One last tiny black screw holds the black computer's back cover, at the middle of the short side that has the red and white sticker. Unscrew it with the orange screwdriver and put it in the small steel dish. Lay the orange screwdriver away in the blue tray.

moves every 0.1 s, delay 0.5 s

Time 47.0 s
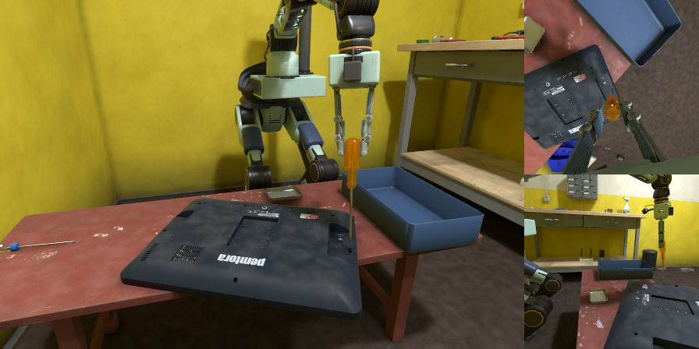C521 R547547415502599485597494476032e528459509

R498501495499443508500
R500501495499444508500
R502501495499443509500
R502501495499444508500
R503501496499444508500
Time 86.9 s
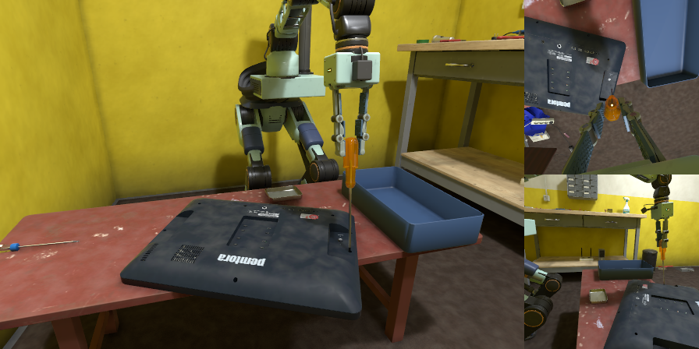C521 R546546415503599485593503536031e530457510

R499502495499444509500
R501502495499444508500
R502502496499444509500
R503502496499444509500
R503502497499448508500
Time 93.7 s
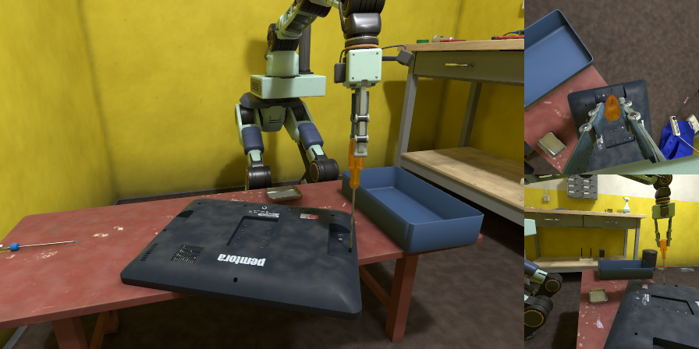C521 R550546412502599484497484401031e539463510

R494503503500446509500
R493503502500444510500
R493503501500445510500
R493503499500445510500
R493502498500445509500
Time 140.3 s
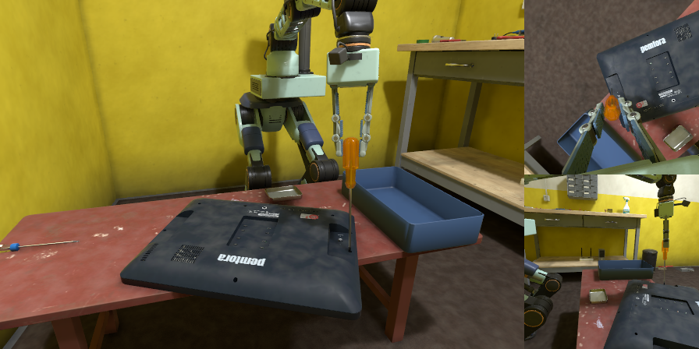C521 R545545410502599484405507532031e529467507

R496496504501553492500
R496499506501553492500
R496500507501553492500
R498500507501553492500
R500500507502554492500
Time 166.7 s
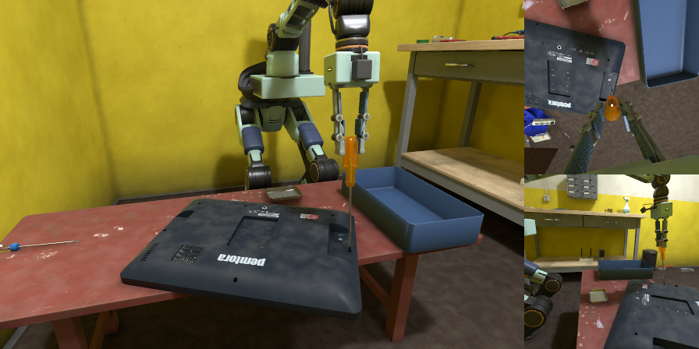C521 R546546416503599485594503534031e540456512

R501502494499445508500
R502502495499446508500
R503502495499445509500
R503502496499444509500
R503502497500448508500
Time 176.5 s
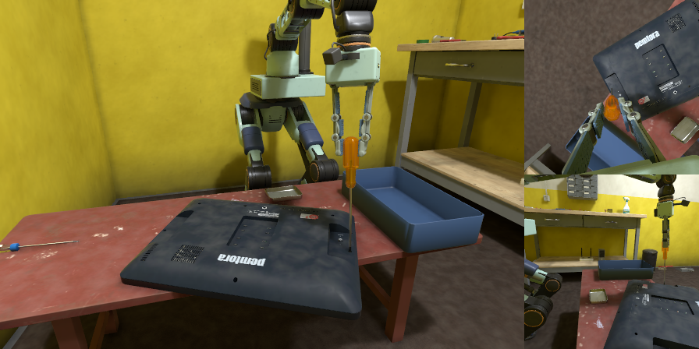C521 R545545410502599485408508539031e533466508

R498495500501523497500
R497495502501543493500
R496498504501551492500
R496500506501553492500e507484505
R497500507501554492500
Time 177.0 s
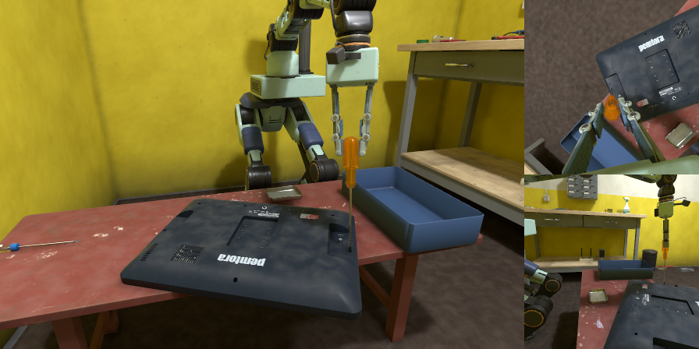C521 R545545410502599485407508536031e532466508

R498499508501554492500
R499500508502553492500
R501501507502554492500
R502500506502553492500
R503500506501553492500
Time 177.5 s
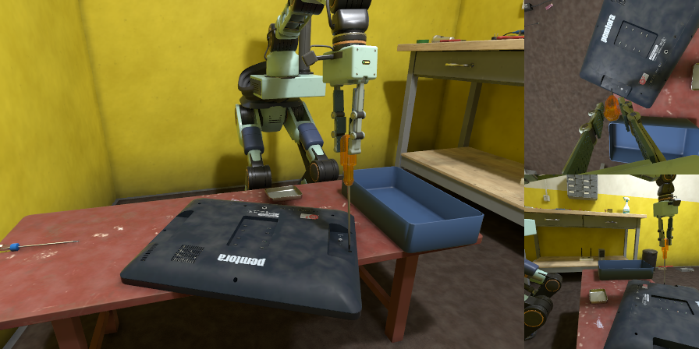C521 R543544412502599485468515593031e533462509

R503500505501552492500
R503500504501553492500
R504500503502555492500
R504500502501553492500
R504500500501554492500e512504502
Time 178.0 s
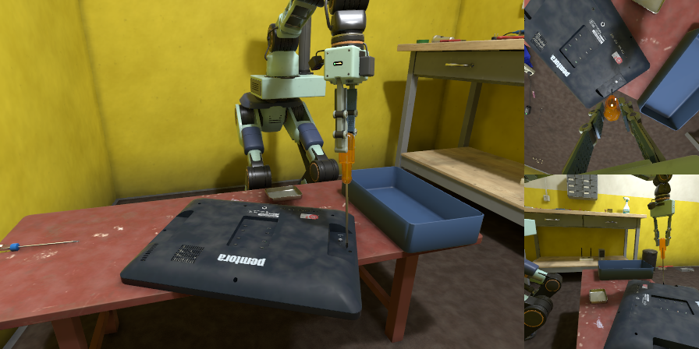C521 R544544416502599485565510576031e538456512

R505499499501553492500
R505499497501554492500
R503499496501554492500
R503499495500553491500
R502500495500553492500
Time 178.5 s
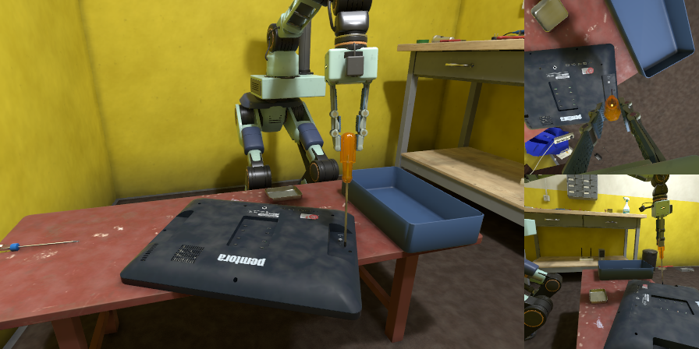C521 R545544418502599485599496484031e543455513

R500499495501554492500
R500499495501553491500
R498499495501554491500
R497499495501553492500
R497500496501553492500
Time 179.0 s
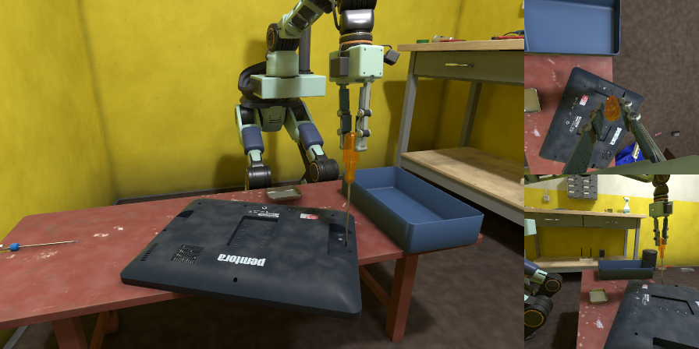C521 R548544416502599485536485408031e547459513

R496499496501551492500
R497499498500530496500
R499500499500510499500
hold
hold
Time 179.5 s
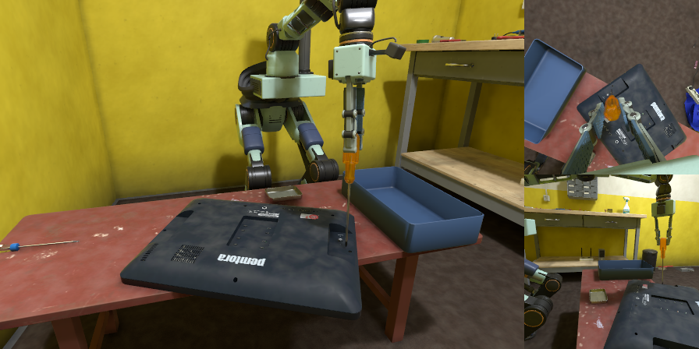C521 R547544413502599485438490423031e546464511

hold
hold
R501500501500501500500
hold
R500499500
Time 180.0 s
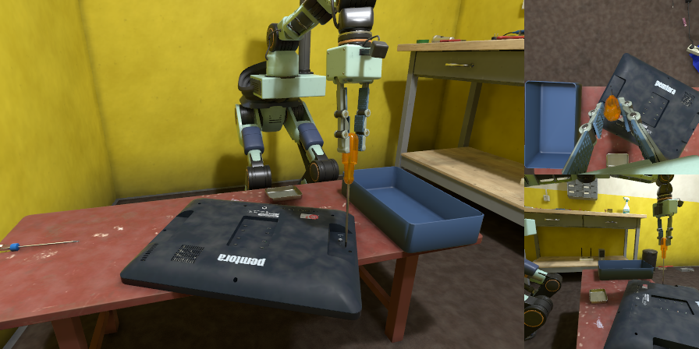C521 R546543412502599485413494451031e545466510

R500499499
R503501495500498500500
R506502490500496500500
R506502492500495500500
R503502498500494500500
R501500500500496500500
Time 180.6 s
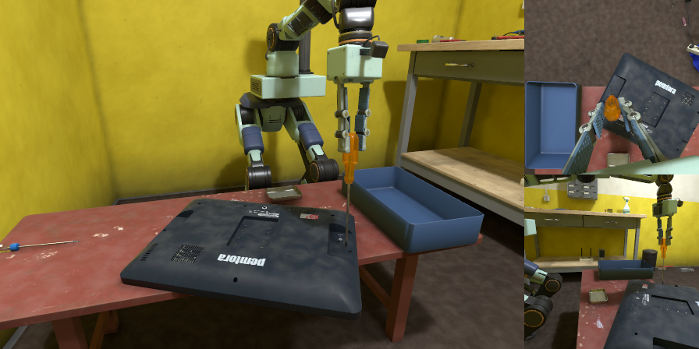C521 R546543412502599485413494452031e545466510

hold
hold
hold
R500500500
R500501499
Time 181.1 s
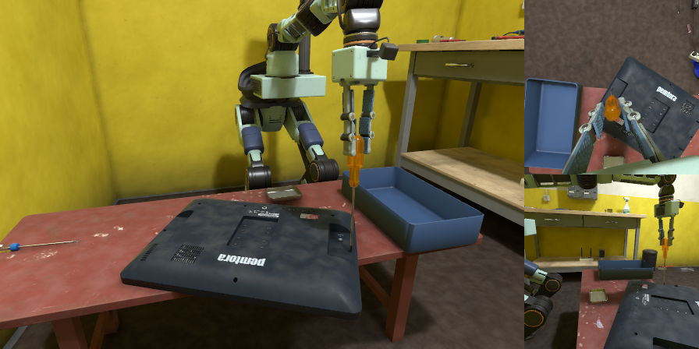C521 R548544410502599485417494445031e539474508

R500502499
R499503500
hold
hold
R500500500
R500499500
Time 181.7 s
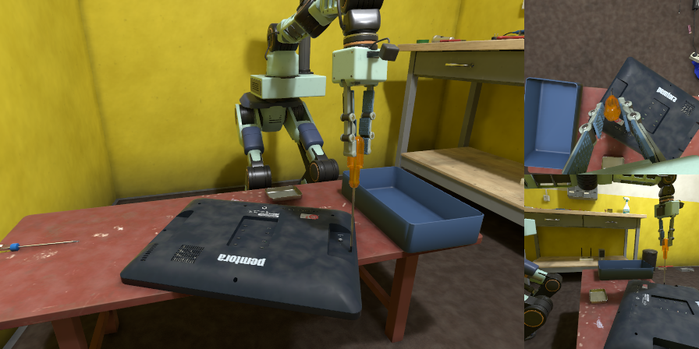C521 R548545409502599486417494444031e538476507

hold
hold
R500500500
R500501500
hold
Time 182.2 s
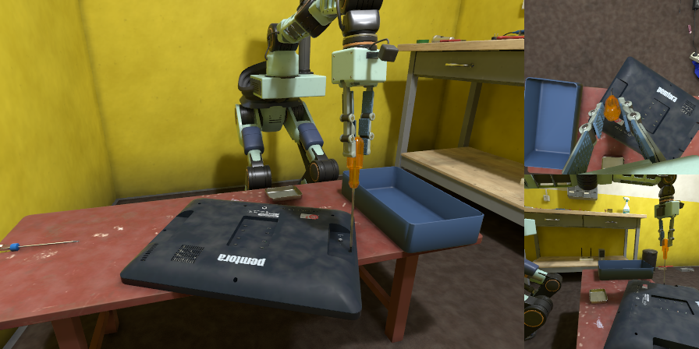C521 R548545409502599485417494444031e539475507

R500501500
hold
hold
R499500499
R499499499
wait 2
R500500500
R500501500
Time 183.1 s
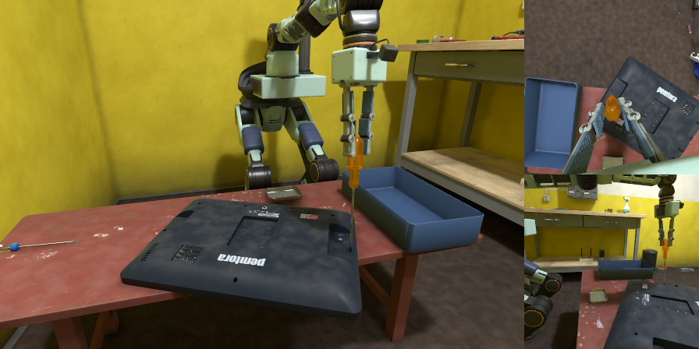C521 R548545409502599485417494444031e539475507

hold
hold
R500502501500499500500
R501502502500496501500
R502503502500490502500
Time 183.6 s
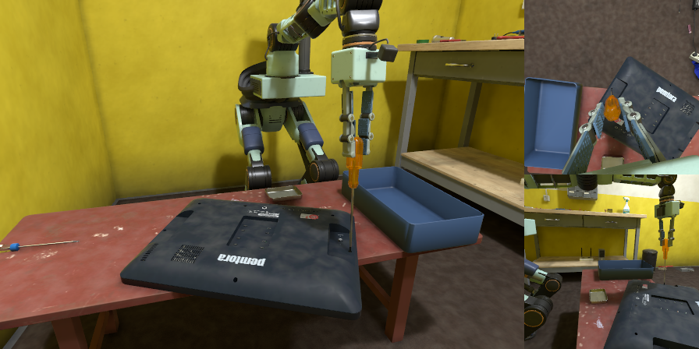C521 R548545409502599485417494444031e538476507

R502503503500481503500
R502503504499465505500
R503503505499451507500
R503503506500445509500e509494504
R501503506500445509500
R500504507500445509500
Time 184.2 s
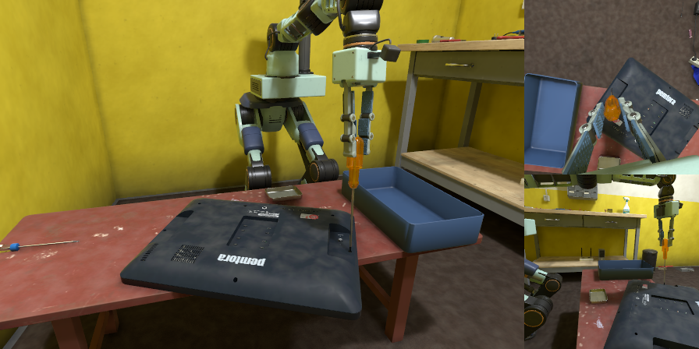C521 R548545410502599485422492438031e540474508

R499504507500445508500
R497504507500445509500
R496504506500444509500
R495503505500443509500
R494503504500444509500
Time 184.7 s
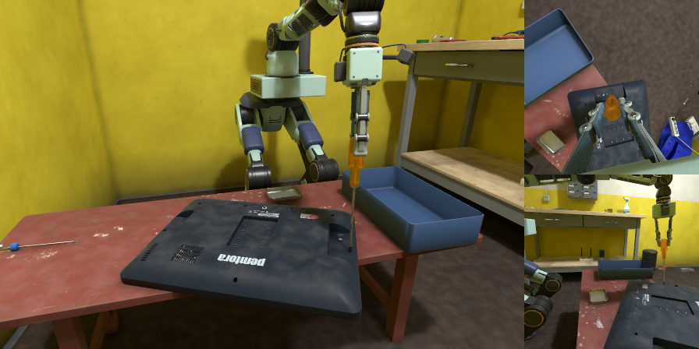C521 R549545412502599484499484401031e546467510

R493503502500444509500
R493503501500444510500
R493503500500444510500e493502498
R493502498499444509500e493503497
R493502497499444509500
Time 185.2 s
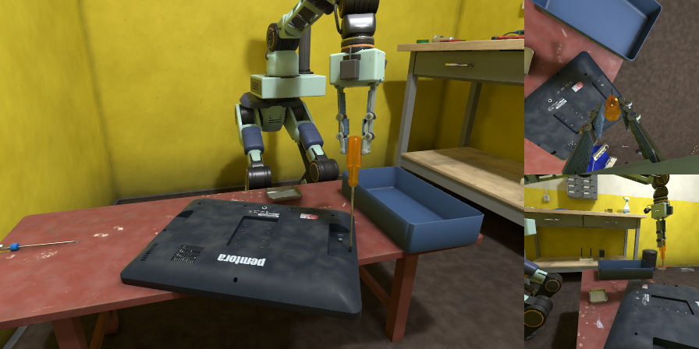C521 R548546415503599484587490452031e546459513

R495502495499444509500
R496502495499445509500
R497502494499444509500
R499502494499443509500
R500502494499444509500
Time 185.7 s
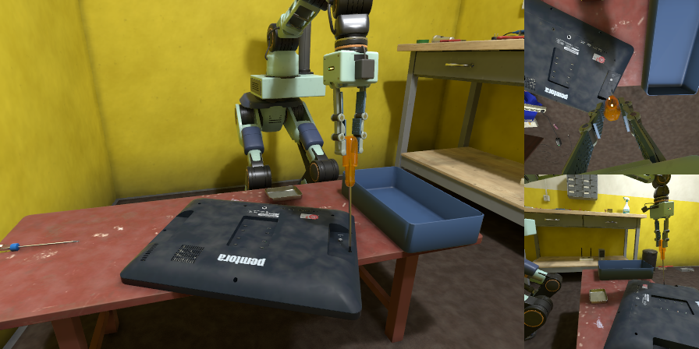C521 R545546416503599485585506552031e542458512

R501502495499444508500
R502502495499444508500
R503502496499445508500
R504502497499448508500
R502502498500468505500
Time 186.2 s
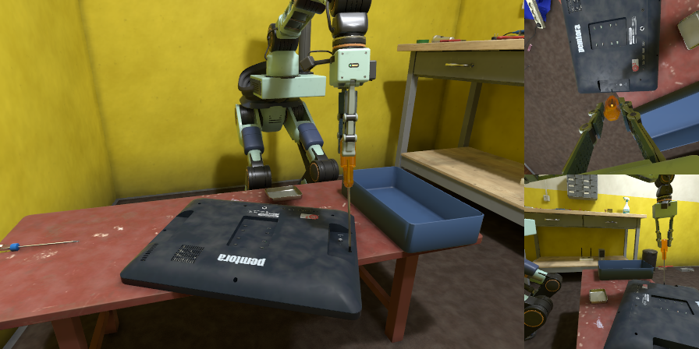C521 R544545413502599485494515599031e536462510

hold
hold
R499503500500500500500
hold
hold
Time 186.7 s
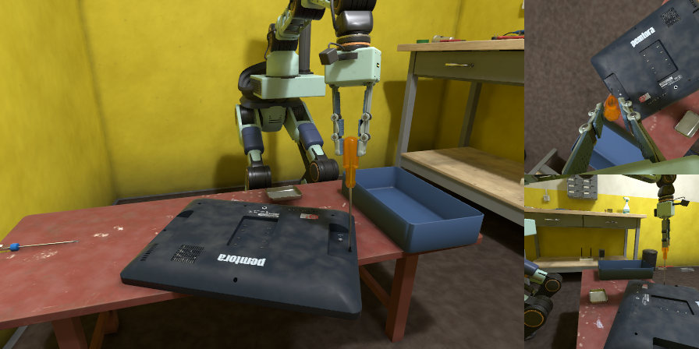C521 R545545410502599485410509543031e534466508

R499500500
R499497500500504499500
R497496501501523496500
R496495502501544493500
R495498504501552492500
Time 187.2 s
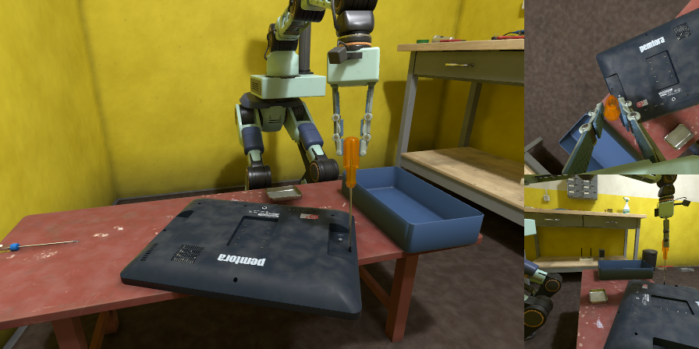C521 R545545410502599485406507534031e533468508

R496499506501553492500
R497500507502554492500e508488505
R498500507502554492500e511490506
R499500507502555492500
R500500507502553492500
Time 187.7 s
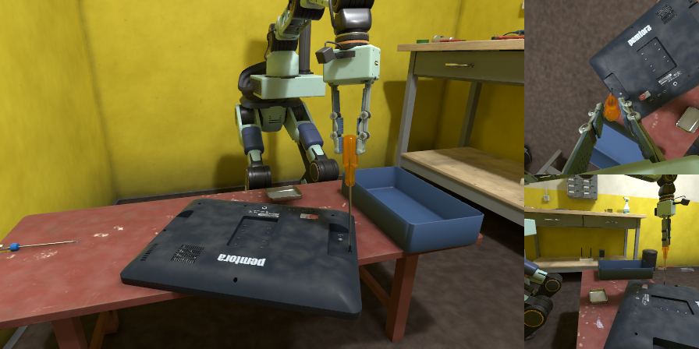C521 R544544411503599485424512564031e533465508

R502500507501555492500
R502500507501554492500
R504501506501553492500
R504500504502554492500
R505499503502554492500
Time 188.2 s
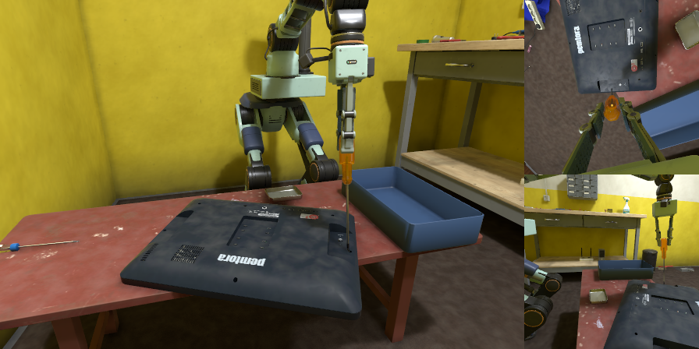C521 R543544414502599485517514598031e537458511

R504500502501554491500
R505500500501555491500
R504499498501554492500e511508500
R505499497501553492500
R504500496501553492500
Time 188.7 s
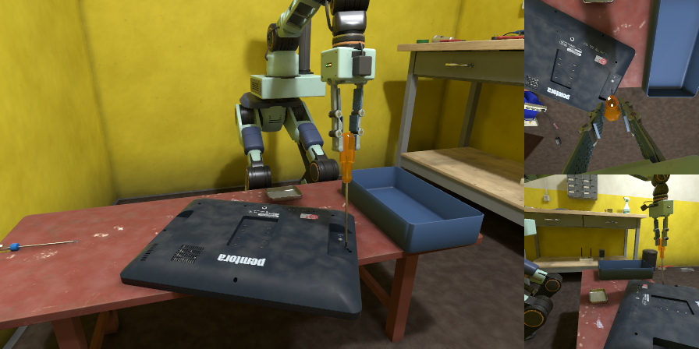C521 R544544417502599485594503535031e543455513

R503499495501555492500
R502500495501555492500
R501499495501554492500
R499499495501553492500
R498499494500555491500
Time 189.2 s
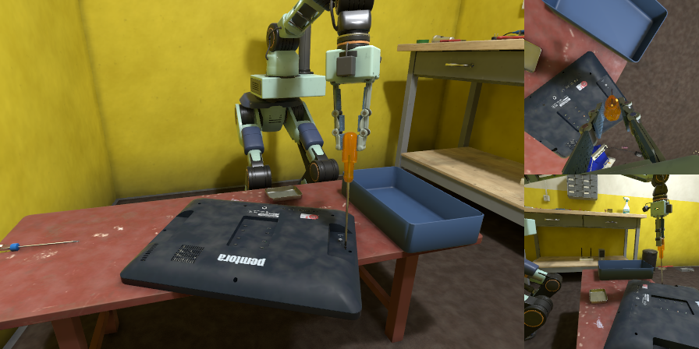C521 R547544417502599485578489438031e547458514

R497499495500553492500
R497499495501554492500
R496499496501551492500
R497500498501532495500
R499499499500511498500
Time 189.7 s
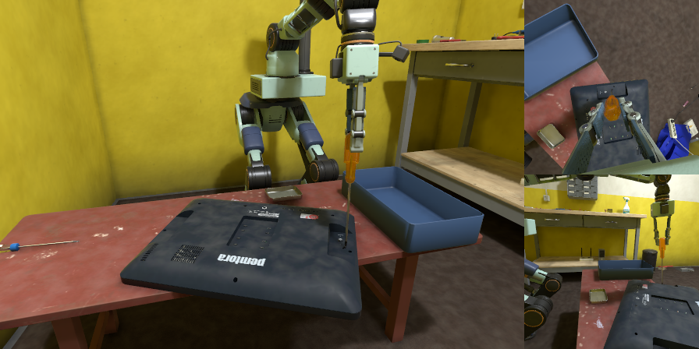C521 R548544414502599486483486402031e547464512

R500500500
R500500501500500500500
R500500500
hold
hold
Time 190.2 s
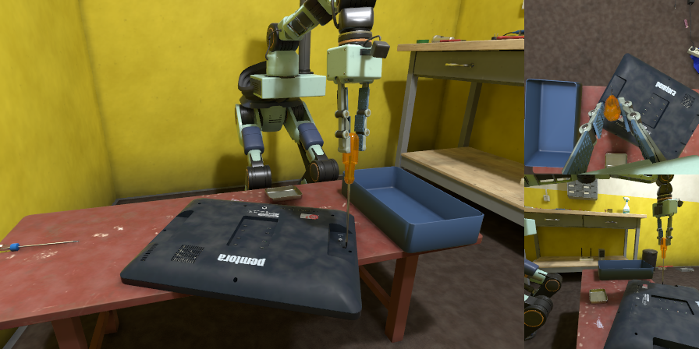C521 R546543412502599485413495451031e545467510

hold
hold
hold
hold
hold
